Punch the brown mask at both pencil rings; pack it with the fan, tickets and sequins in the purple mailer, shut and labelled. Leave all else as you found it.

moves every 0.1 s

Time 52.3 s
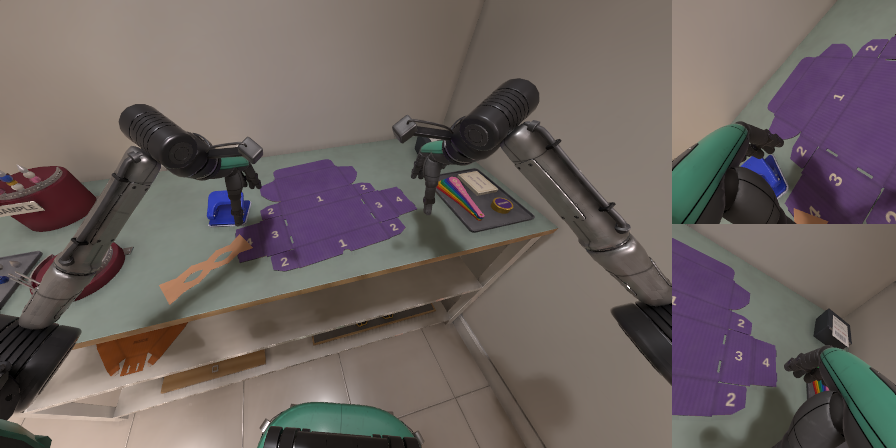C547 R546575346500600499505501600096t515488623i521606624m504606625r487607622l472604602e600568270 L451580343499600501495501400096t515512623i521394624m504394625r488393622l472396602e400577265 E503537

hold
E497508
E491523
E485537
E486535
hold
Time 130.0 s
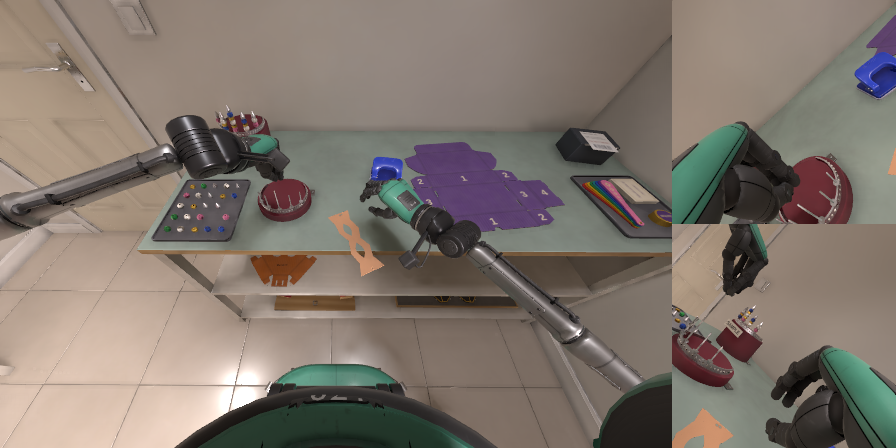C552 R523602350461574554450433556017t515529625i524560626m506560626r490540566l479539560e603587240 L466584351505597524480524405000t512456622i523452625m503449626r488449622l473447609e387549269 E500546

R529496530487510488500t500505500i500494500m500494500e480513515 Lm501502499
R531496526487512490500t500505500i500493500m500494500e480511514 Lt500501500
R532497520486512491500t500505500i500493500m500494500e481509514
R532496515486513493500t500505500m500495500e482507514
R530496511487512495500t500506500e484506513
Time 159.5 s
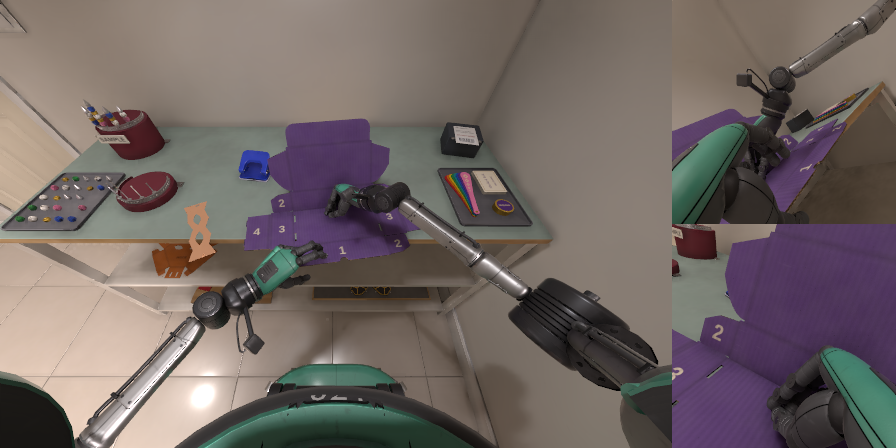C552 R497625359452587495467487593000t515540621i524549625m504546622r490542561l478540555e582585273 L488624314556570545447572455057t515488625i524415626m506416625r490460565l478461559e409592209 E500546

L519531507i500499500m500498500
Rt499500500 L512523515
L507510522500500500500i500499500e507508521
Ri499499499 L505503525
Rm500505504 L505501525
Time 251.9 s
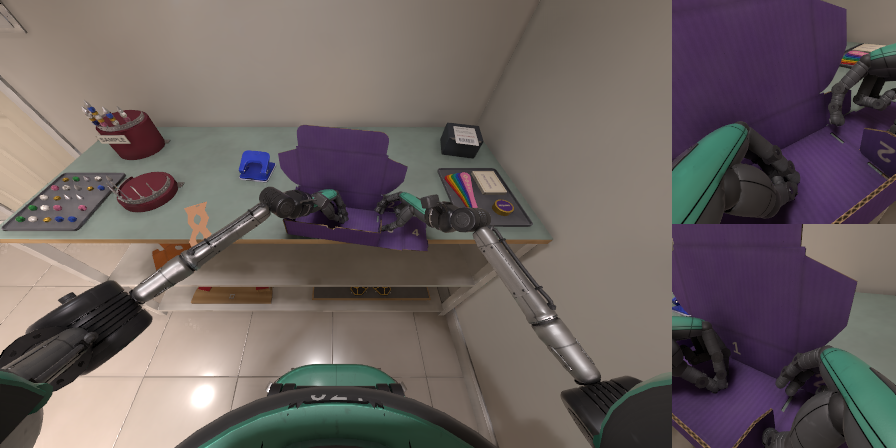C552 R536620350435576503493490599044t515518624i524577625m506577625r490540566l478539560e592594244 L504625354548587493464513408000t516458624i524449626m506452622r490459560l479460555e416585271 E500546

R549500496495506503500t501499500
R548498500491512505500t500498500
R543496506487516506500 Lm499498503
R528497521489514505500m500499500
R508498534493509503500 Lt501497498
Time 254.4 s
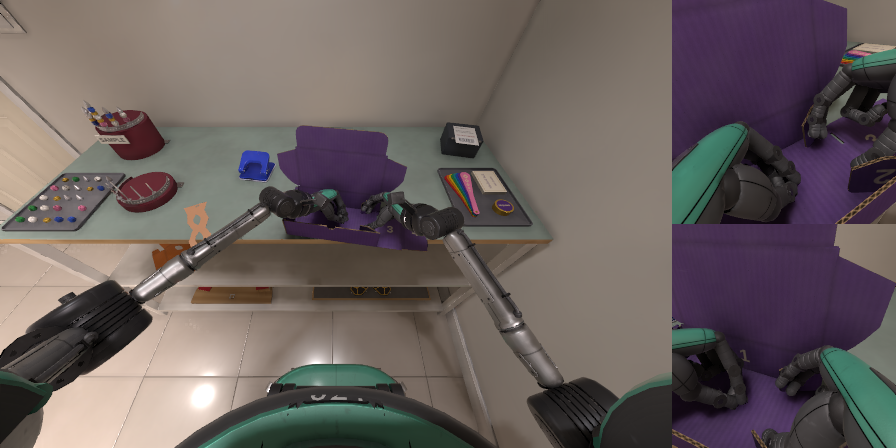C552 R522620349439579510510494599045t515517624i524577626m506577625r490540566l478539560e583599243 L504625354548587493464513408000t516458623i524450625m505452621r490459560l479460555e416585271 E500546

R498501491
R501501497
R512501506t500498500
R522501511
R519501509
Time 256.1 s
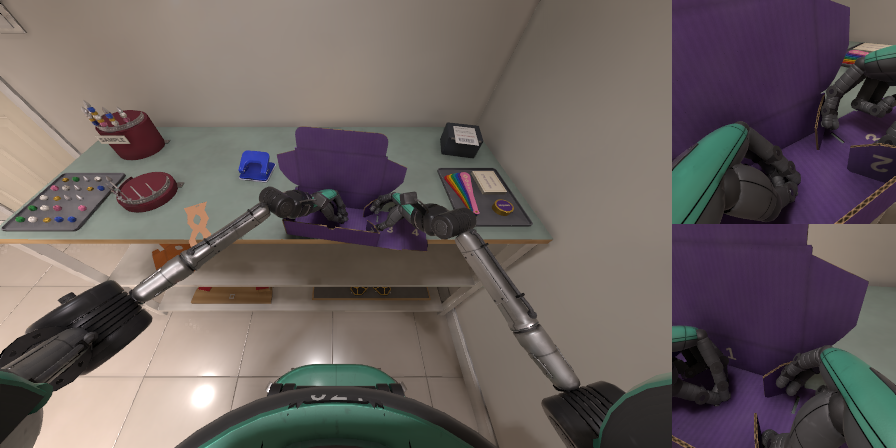C552 R528620350439579510510495599046t515516624i523578625m506577625r490540566l478539560e587597242 L504625354548587493464513408000t516458623i524450625m506452621r490459560l479460555e416585271 E500546

R533497495t501487500i501513500m500510500
R548496491502498499500t500490500i500513499
R551497487506494496500t500496500i500505500
R544500483512489493500i499499500
R533503481516485490500i499497500
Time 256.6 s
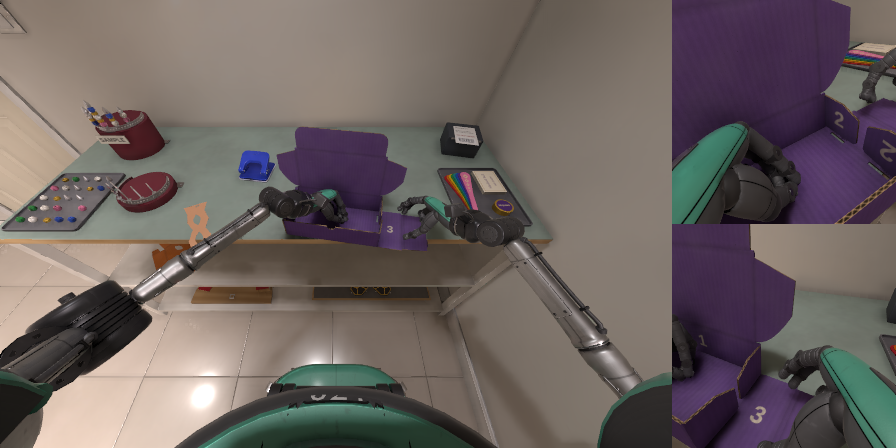C552 R550619344443581513501485599067t515506624i524590625m506587625r490540566l478539560e603588233 L504625354548587493464512408000t516458623i524450625m506452621r490459560l479460555e416585271 E500546

R525506481518484489500e527474477
R522507481519483489500i500499500e519478479
R522508481520483488500e509488478
R523508481520483488500e495502476
R522509481519483488500e484513476
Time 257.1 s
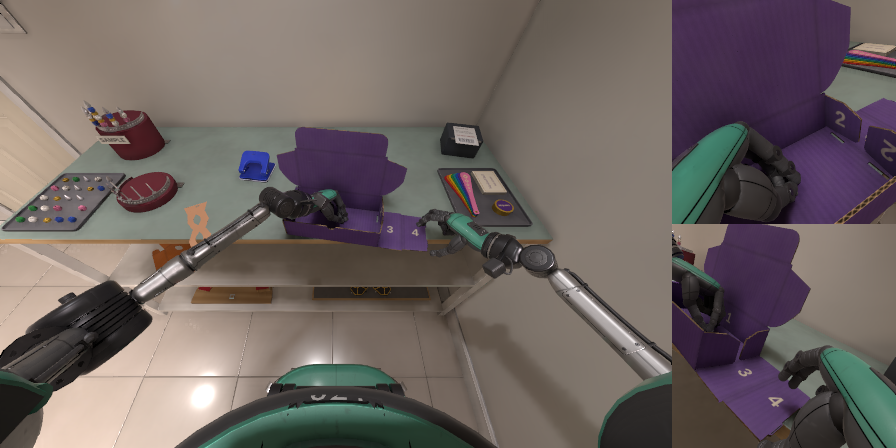C552 R563622334454584528467455583066t515506624i524588625m506587625r490540566l478539560e611580220 L504626354548587493464513408000t516458623i524450625m506452621r490459560l479460555e416585271 E500546

R522509481519482488500
R519520483517484489500
R515535489512488492500
R508536494507493496500
R502520498503497498500
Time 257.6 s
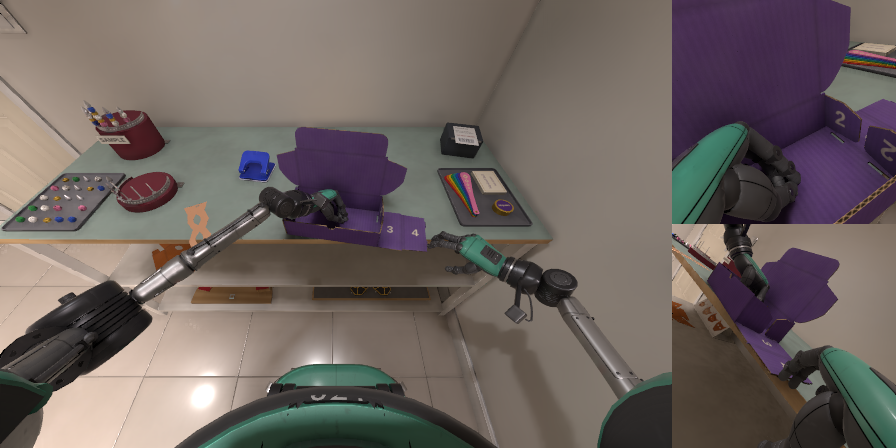C552 R572633327459581541443442558067t515506624i524590625m506587625r490540566l478539560e600589215 L504626354548587493464513408000t516458623i524450625m506452621r490459560l479460555e416585271 E500546

hold
Ri500493501
Ri501492501
R498508499i501490501
R499511495498499498500i501489501
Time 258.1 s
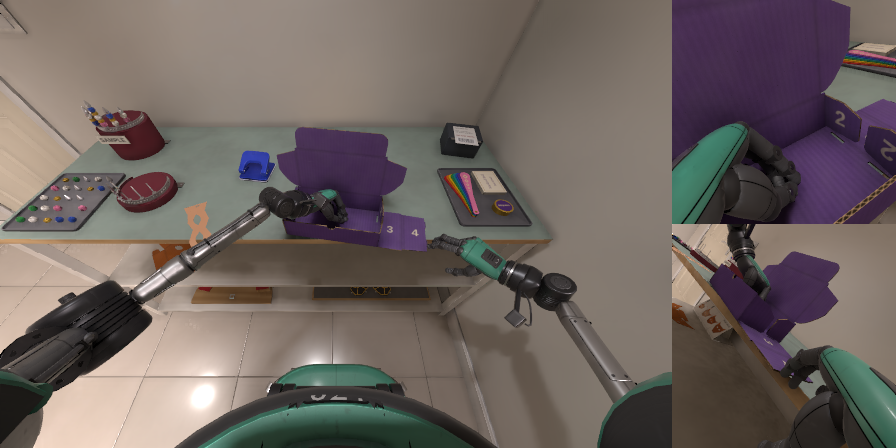C552 R573634326458580543443440557070t515506624i523594625m506587625r490540566l478539560e599590215 L504626354548587493464513408000t516458623i524450625m506452621r490459560l479460555e416585271 E500546

R495512494i501488501
R488510497i502484501
R483504500497497497500i502481501
R483496502496493496500i503481501
R485487505495490494500i503483501
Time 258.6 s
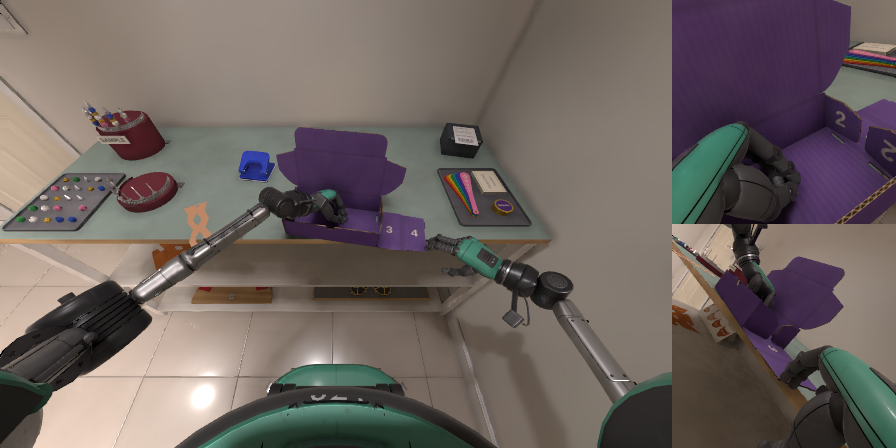C552 R569632326457581541442441556066t515506624i521587625m506586625r490540566l478539560e599589214 L504626354548588493464513408000t516459623i524450625m506452621r490459560l479460555e416585271 E500546

R488479507495488494500i503487501
R488472509495486494500i503493500m502506501e526482525 Lm500498504
R488467514496485494500i501507500m501502500e525481533
R485467518496485495500i500511500
R483470520496485495500i499510500
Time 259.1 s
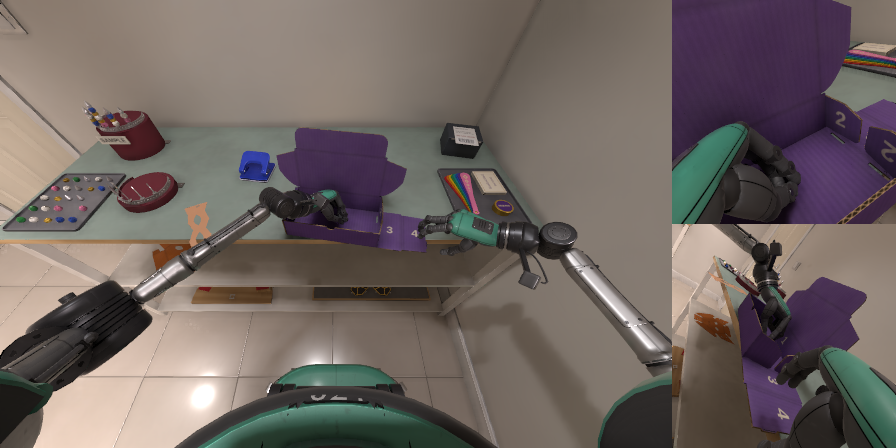C552 R562617331458588523422452541064t515506624i524584626m507588625r490540566l478539560e610582228 L504626354548587493464512408000t516459623i524450625m506453621r490459560l479460555e416585271 E500546

R481475520497486494500i499505500
R479479519498487495500
R478483519498487495500
R476487519498487495500
R475491519498488495500
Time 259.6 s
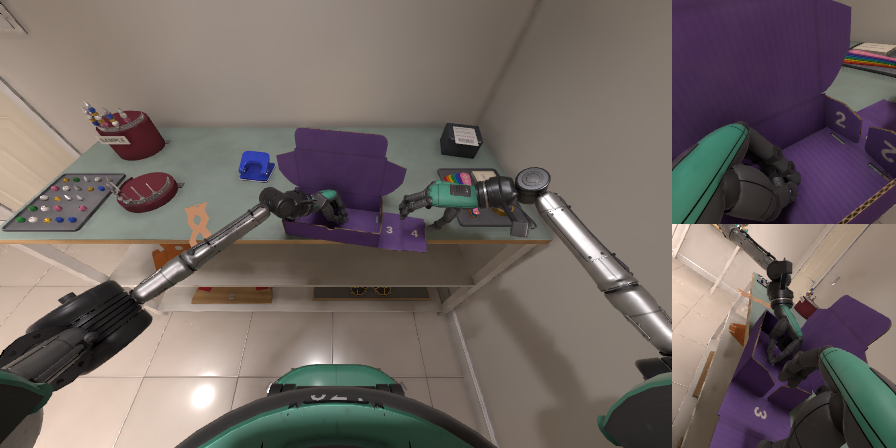C552 R550607340463593509410462522066t515506624i524587626m507588625r490540566l478539560e608579250 L504626354548587493464512408000t516459623i524450625m506453621r490459560l479460555e416585271 E500546

R475494519499488496500
R476496518500491497500
R478499517500496500500
R481502513500499500500
R483504509500500499500
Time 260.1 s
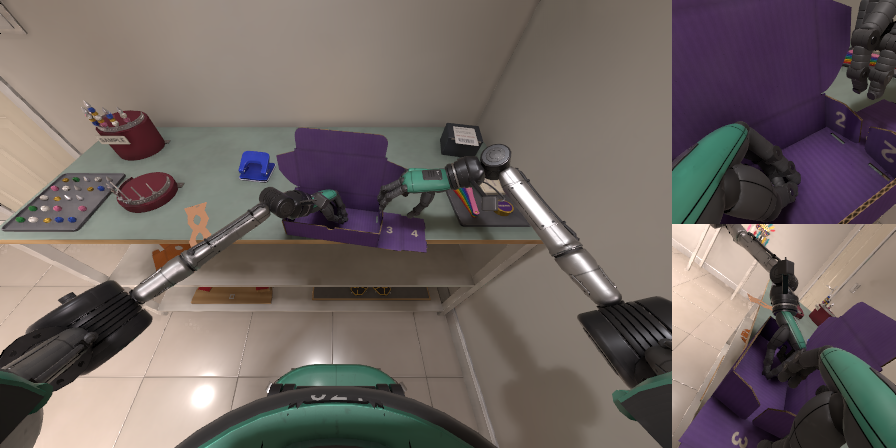C552 R539606347466594505407465512066t515506624i524587626m507588625r490540566l478539560e599580265 L504626354548587493464512408000t516459623i524450625m506453621r490459560l479460555e416585271 E500546

R487503505500500498500
R493503502
hold
hold
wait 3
R501500501
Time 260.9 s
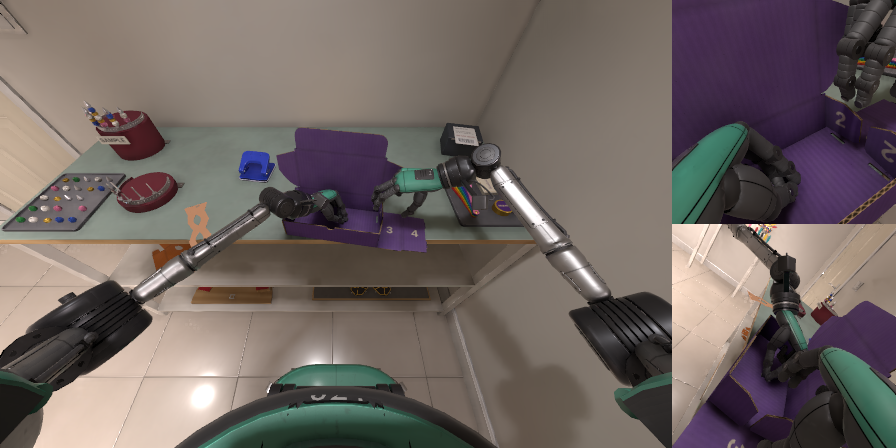C552 R536607348467594505406467512066t515506624i524587626m507588625r490540566l478539560e598580267 L504626354548587493464512408000t516459623i524450625m506453621r490459560l479460555e416585271 E500546

hold
hold
hold
R502503498494512503500t500505500i500495500m500494500
R503505494489523507500i500490500m500490500
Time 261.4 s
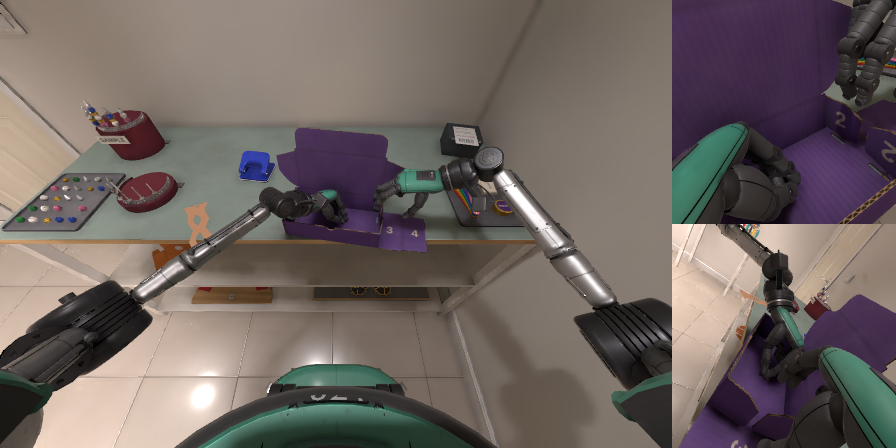C552 R537607347465594503409465524061t516509624i524584626m507584625r490540566l478539560e599580265 L504626354548587493464512408000t516459623i524450625m506453621r490459560l479460555e416585271 E500546

R504506491487528508500t499505500i500496500m500495500
R505505492487528508500t499505500i500495500m500495500
R505505496487528508500e514501472
R504506499486528508500t500504500e512499476
R505506500486528508500t501508499i500496499m500496499r500500499l501500499e510498479
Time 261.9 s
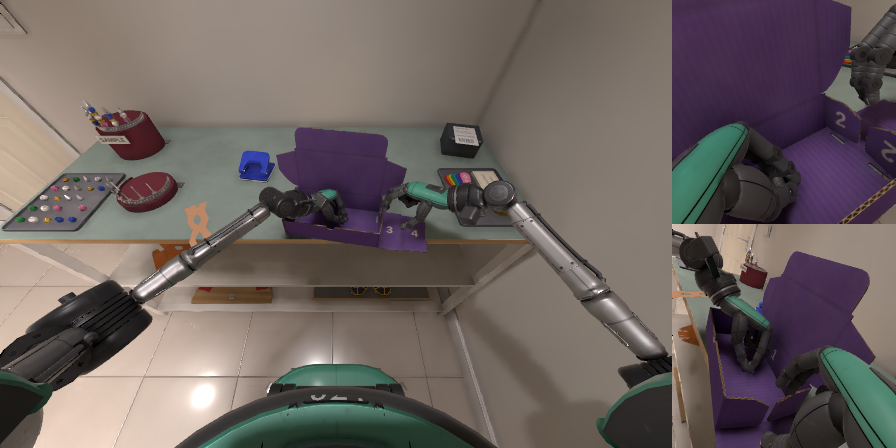C552 R539610344454589501436466569048t515515624i524577626m507578625r490540566l478539560e606582250 L504626354548587493464512408000t516459623i524450625m506453621r490459560l479460555e416585271 E500546

R505506501487528508500t500501500i500500499m499500500r499500500l501500500e508499480
R505506501487527509500i500501500m500501500r499500500e506500482
R505506502487527509500t500498500r500500501e502502484
R504507503486528508500e496507486
R502509505486528508500
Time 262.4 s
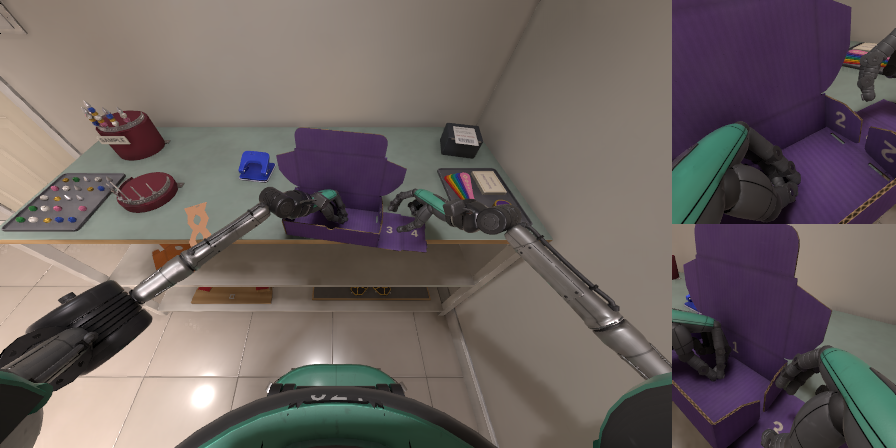C552 R541613345442581507488483598046t515517624i524577625m507578625r490540567l479539560e607583241 L504626354548587493464512408000t516459623i524450625m506453621r490459560l479460555e416585271 E500546

R496515507488524507500
R488521509491519505500r500500499
R477518509495511503500
R469510508498504501500
R467503508
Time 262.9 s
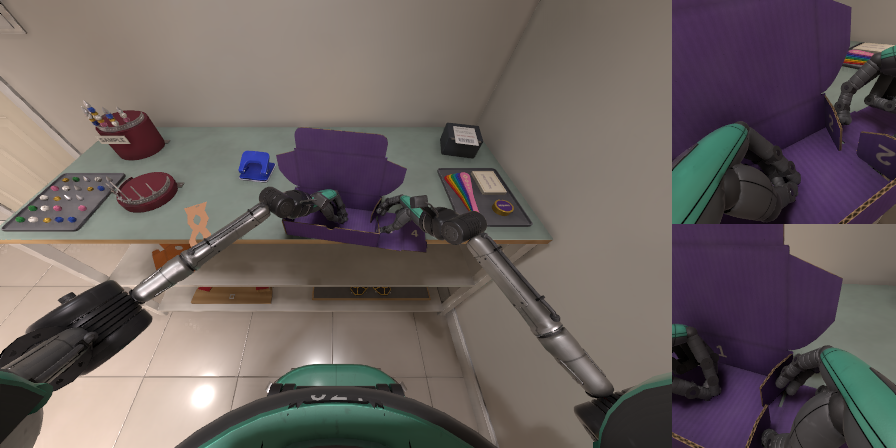C552 R531620348439578512512494599046t515517624i523577625m507578625r490540566l479539560e595593240 L504626354548587493464512408000t516459623i524450625m506453621r490459560l479460555e416585271 E500546

R469501508501500499500
R475501509505500499500
R482501510509500499500t500499501
R490501510509500499500
R497501509507499499500
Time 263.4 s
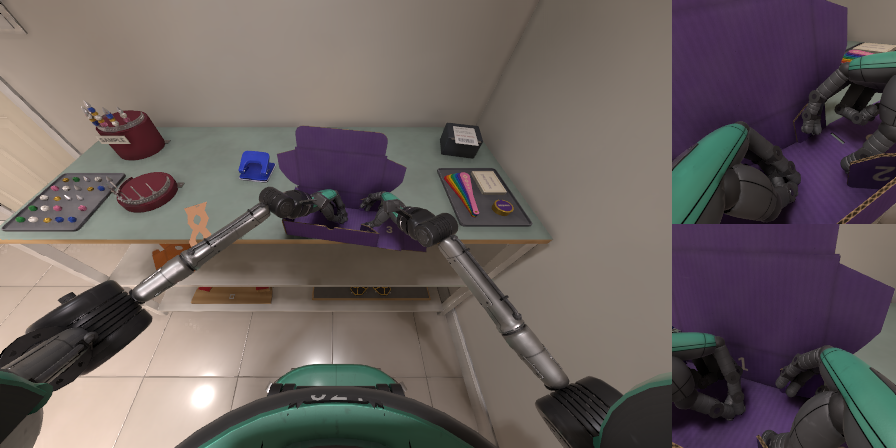C552 R521620353440578521512483598045t515516625i524577625m506574625r490540566l479539560e586598243 L504626354548588493464513408000t516459623i524450625m506453621r490459560l479460555e416585271 E500546

R501501506504499499500
R501501504500500500500m500505501
R499500499493500501500t501500500m500507501
R498500493485499502500m500508501
R498501488483499502500
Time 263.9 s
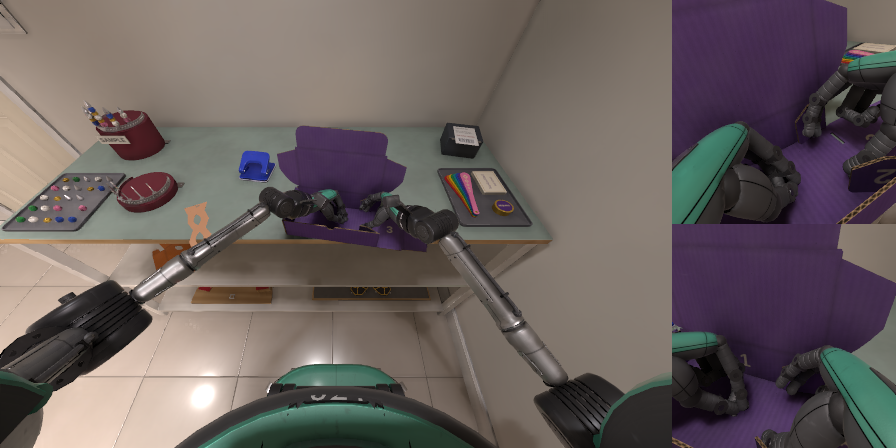C552 R521620351439578512512494599047t515516625i524577625m506579626r490540566l479539560e585598244 L504626354548587493464513408000t516459623i524450625m506453621r490459560l479460555e416585271 E500546

R498501486485500502500
R499501490490500501500t500500499
R501501497497499500500
R513501505505499499500m500499500
R528500508509500498500t500497500
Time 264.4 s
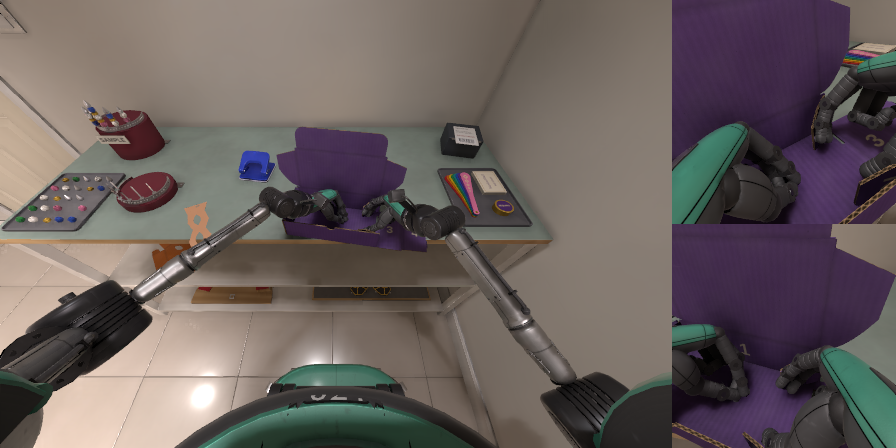C552 R524620348439579508512499599046t515517624i524577625m506580626r490540566l479539560e588597244 L504626354548587493464512408000t516459623i524450625m506453621r490459560l479460555e416585271 E500546

R541497502507500499500m500499500
R548493495504499500500m500498500
R551493488504497498500t500500501
R549495484507493495500t500501500
R540499480514487491500t500501500
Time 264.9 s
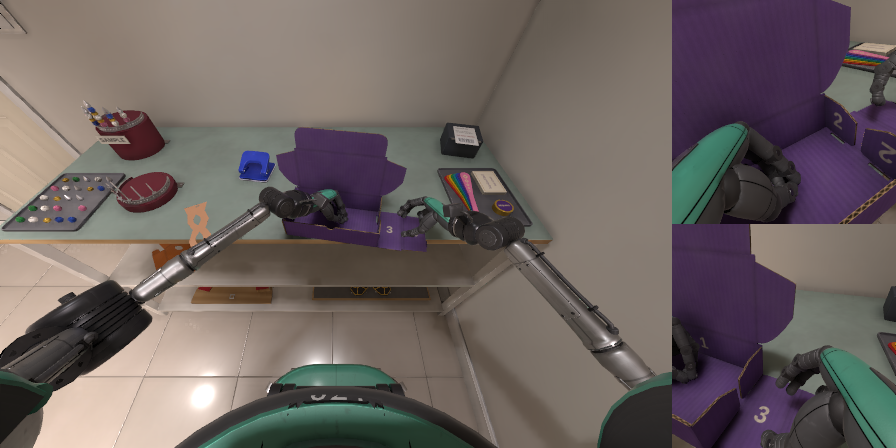C552 R547617344442580513507489599047t515516624i524577625m506578626r490540566l479539560e605587234 L504626354548587493464512408000t516459623i524450625m506453621r490459560l479460555e416585271 E500546

R531502477519483489500
R524504478518483489500
R521504481516485490500e527460490
R520505483515486490500e508485482
R521505483516486490500e483519467
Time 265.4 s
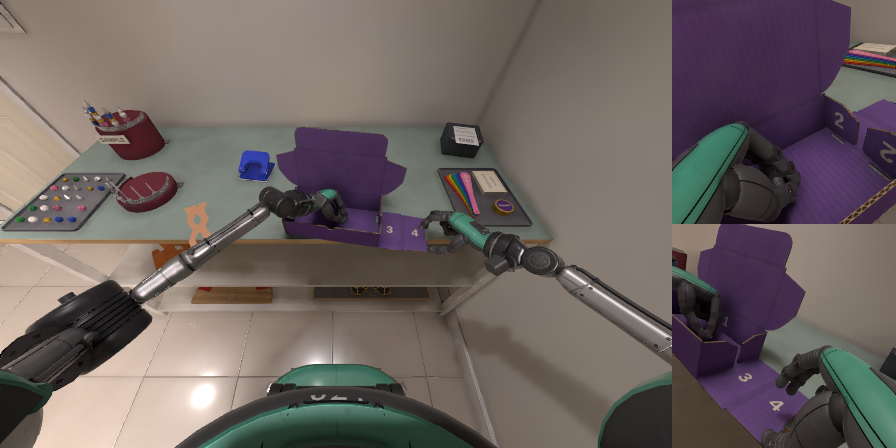C552 R562619332454585526472458586046t515516624i524577625m506578626r490540566l479539560e620568224 L504626354548587493464512408000t516459623i524450625m506453621r490459560l479460555e416585271 E500546

R523504481517485489500e466538460
R526509478519483488500e463536465
R527516477520482487500e468527476
R520529483515486490500
R510544492507492495500
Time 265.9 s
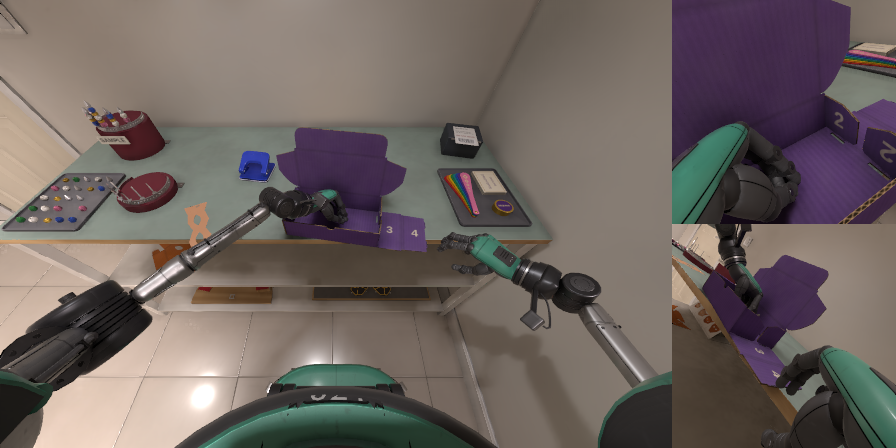C552 R575628323460582542444442560046t515516624i524577625m506578626r490540566l479539560e604584209 L504626354548587493464513408000t516459623i524450625m506453621r490459560l479460555e416585271 E500546

R502539499
R498520501
hold
hold
R500500502t500499500i500501500
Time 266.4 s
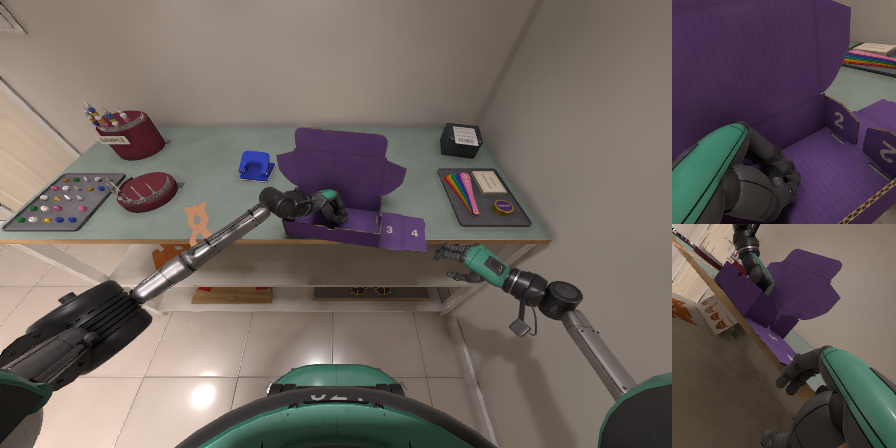C552 R574636322460582541443442558046t515516624i524577625m506578626r490540566l479539560e599588211 L504626354548587493464512408000t516459623i524450625m506453621r490459560l479460555e416585271 E500546

R498504505500499500500t500494500i500506500m500506500
R496507509500498500500t500490500i500510500m500510500
R492505510
R488503508
R486500506
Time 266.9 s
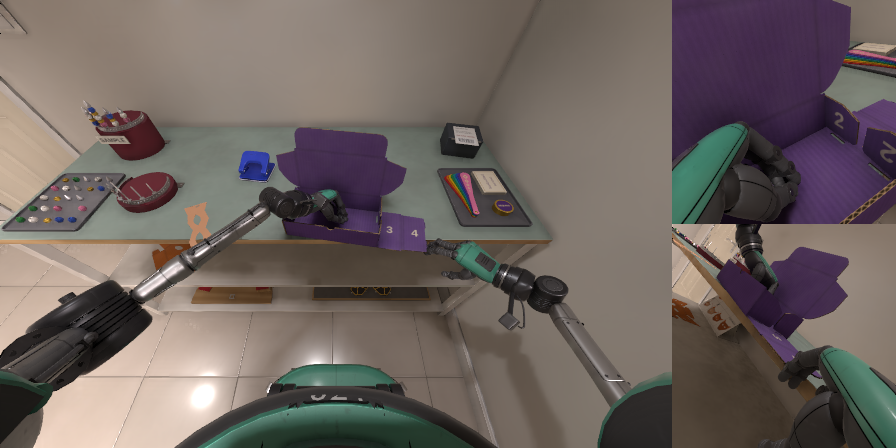C552 R571638326459582541442442557065t515507624i523586625m506587626r490540566l479539560e599590215 L504626354548587493464512408000t516459623i524450625m506453621r490459560l479460555e416585271 E500546

R487497505500499500500
R488490505499496499500
R489481506498493497500i502507500
R490474508497490496500i502508500m501504500e523485515 Lt502482494i497508497m500501502
R490472508496488496500i502509499m501504500 Lt503469485i495515493m499506498r499500499
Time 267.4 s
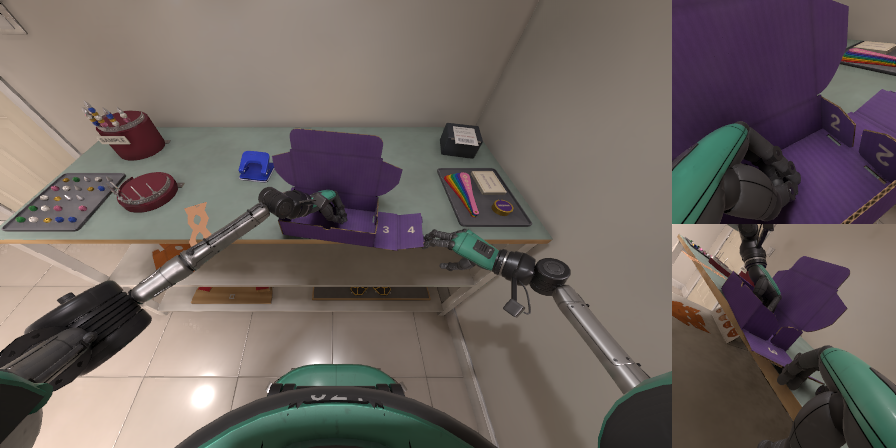C552 R567628328458584535435445552063t515506624i523583626m506586625r490540566l479539560e603587218 L503626354548588493464512408000t517456623i524450626m505457619r490459560l479460555e416585271 E500546

R488470512496486495500i502509499m501504500 Lt505462478i494519490m499510496r499499498l500500498
R486469515496485495500i502508499 Lt505466480m499509497r500499497
R483470518496485494500i501507499m501502500 Lm499507498l500499498
R481472518496485494500i499505500 Lt505469481i495521489r500499498l500499498
R480476518496486494500i499503500m500499500
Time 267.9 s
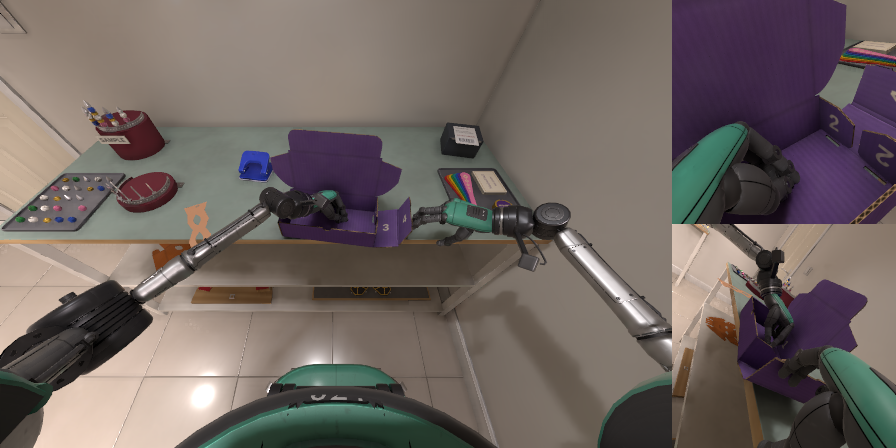C552 R558613334459589518418455535069t515506624i525591625m507589625r490540566l479539560e611580236 L504626354548588492464512408000t515450621i524449626m505460617r490457557l478459552e416585271 E500546

R479480517497487494500i499501500 Lr500499498
R477484517498488495500i499500500m499498500
R475487517498488495500i499499500
R475491517499488495500
R475495517499489496500i500499500 Li494520490
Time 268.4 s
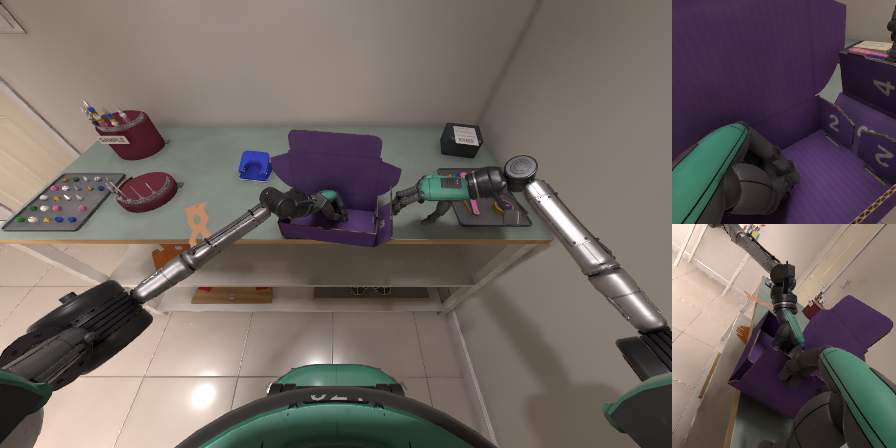C552 R546606342465593507408464516067t515506624i524590625m506587625r490540566l479539560e606579256 L504626354548588492464512408000t515450621i524449625m505460617r490457556l478458551e416585271 E500546

R477499516500493498500i500498500
R479501515500497500500m500501500
R481503511500500500500
R483504507500501498500
R490503503
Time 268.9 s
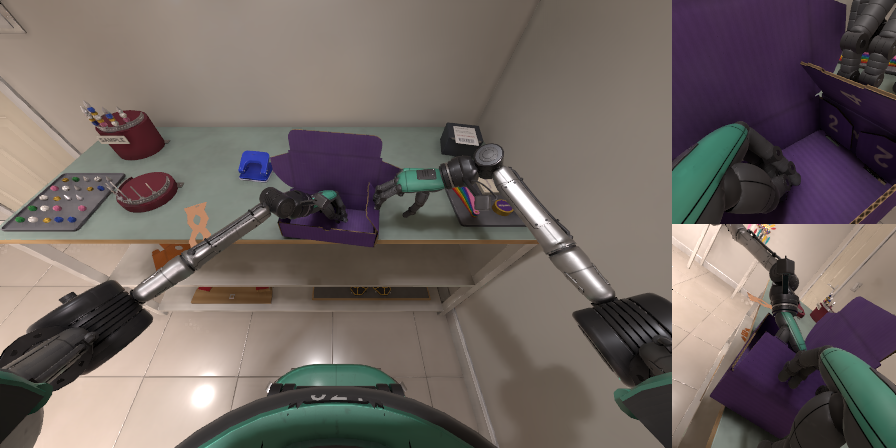C552 R536607347467594504407467512066t515506624i524587625m506587625r490540566l479539560e598580266 L504626354548588492464512408000t515448621i524451625m505460617r490457556l478459551e416585271 E500546

hold
hold
R498501501t500501500i500499500m500499500
R486504503500499499500t500506500i500494500m500495500 Lt503479487i496514494m499503501r499499498l500499498
R475508506 Lt502486492i497510496m499499504
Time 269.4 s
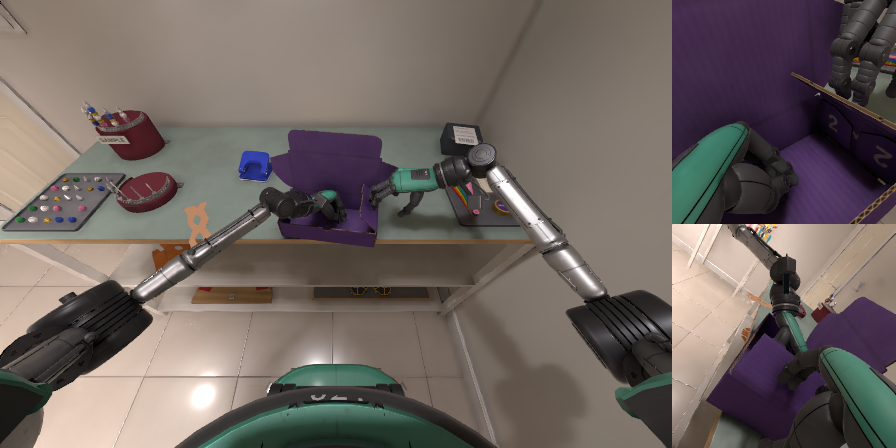C552 R533607348467594504406467511058t515509624i524581625m506583625r490540566l479539560e597580267 L504626354548588492463512408000t513449621i520449626m505461616r490456555l478458550e416585271 E500546

R475509506499500497500t500505500i500495500m500495500 Lt501495496i501507498m499496506r499499498l500499498
R482509504499500496500t500504500i500495500m500495500 Lt503485492i501513495m499499504l500499500
R488509502500500495500t500504500 Lt503482489i496513494m499501502r500500501l500500501
R492511501500500495500t500504500i500495500m500496501 Lt503482490l501501501
R494510501499500494500t500504500i500496500m500496501 L498510496t503485492i495508496l501501501
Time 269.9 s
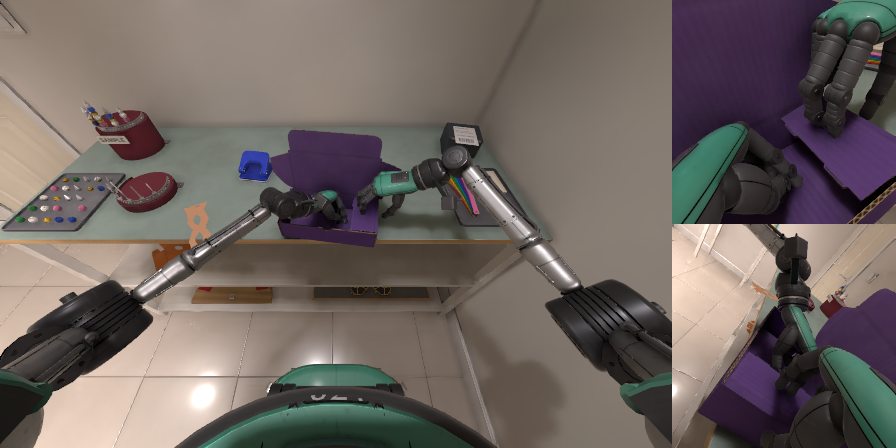C552 R525612349475597504404474512044t515516624i524574625m506575625r490540566l479539560e592581271 L504626354548588492463511408000t517445619i525455624m504462616r490456555l478458550e416585271 E500546

R496510502499500493500t500504500i500496500m500496500 L498508497t500490495i496505497m500497505r500500501
R497511502499500492500t500504500i500496500m500496500 L498505498t500491496i496505498m500497505r500501501l501500501
R499511501499500491500t500504500i500496500m500501500 L499503498t502486493i495508496m500500502
R500508500499500491500t500504500i500496500 L499503498t502493497i497506498m500497503r500499499l500500499
R501506500499500491500t500504500i500502500 Lt501502501i499502499m500494504r500499498l500499498
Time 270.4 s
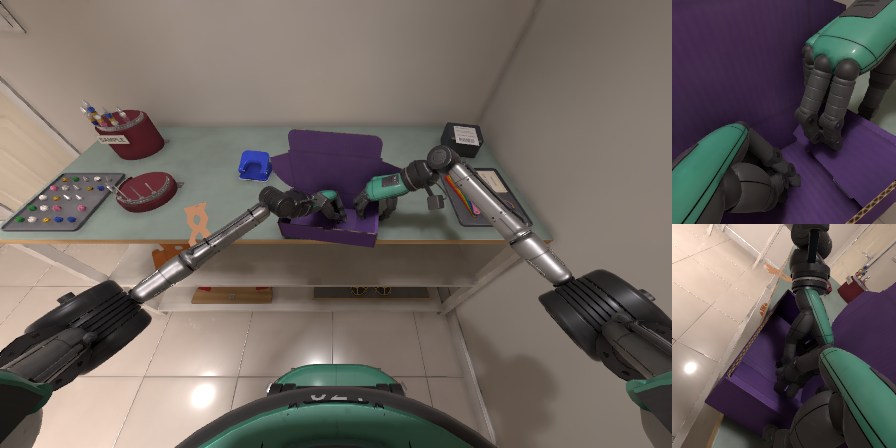C552 R525616349489599502401489512035t516522624i524569625m506574625r490540566l479539560e591579273 L504626353547588491463511408000t515444619i524452625m505461618r490456555l478458550e416585270 E500546

R502506500498500490500t499504500 Lt500510504i500499500m500490506r500499498
R503506500498500490500t499504500 Lt499511505i500499499m500489506r500501502l501501502
R503505500499500491500t500504500e501493506 Lt499510504r500502505l501502505
R502504500500500492500t500504500i500501500 Lt498509503i501499500r500502506l501502506
R500504500499500494500t500504500 Li501499500m499490507r500502506l501502505
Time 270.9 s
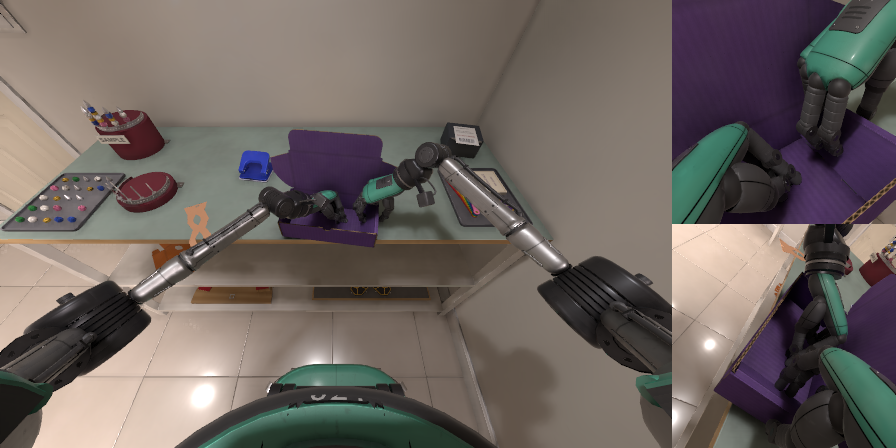C552 R526618349505600500401505512031t515528624i524573625m506574625r490540566l479539560e590577277 L504626353547588491464511407000t515447621i525451625m505460618r490458560l478460555e416585270 E500546

R498506501499500495500t500504500i500501500
R498507501t500504500 Lt499509502i501499500l500501502
R499506500t500503499i500499500m500499500 Lm498490506r500500501l500500501
R500506500t501507498i500496500m500497500r500500498l500500499 Lm498490507
R500505500t501508498i499495500m500496500r500500497l500500498 Lt499507502
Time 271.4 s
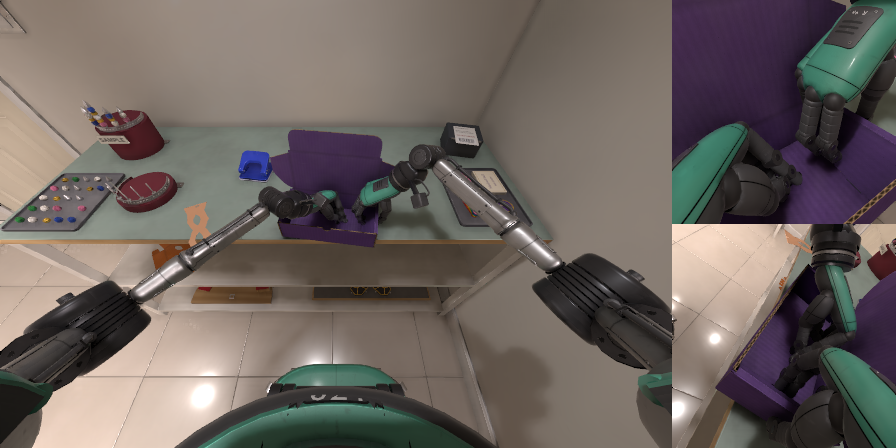C552 R526621349508600499401508512028t515530624i524573625m506573625r490540565l479539559e588576278 L504626353547588491464511407000t515448620i526452625m505460619r490459563l478461557e416585270 E500546

R499503500t501509497m500496499l500500497 Li501498501m497490507r500500499l501499499
R499501500t501510497i499496499m500496499r500500497 Lr500500498l500499498
Rt501511497i500496499r500501498l500501498 Li502498501
Rt501512497m500497499r500501498l500501498 Lt498507502l500500499
Rt501513496i500496499m500497499r500501498
